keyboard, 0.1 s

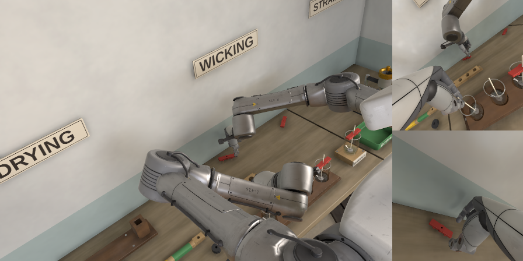R 12 994 1049, -1 100 4, -24 -4 97, 27, tips 14 21 134, 17 81 136, 7 47 80, -11 43 71. L 103 902 710, -2 100 4, 61 4 -79, 0, tips 17 -40 134, 18 -56 135, 7 -47 77, -11 -44 68. Base. Camera 1040, -9 64 76, 99 14 0

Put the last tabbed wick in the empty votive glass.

R> x1
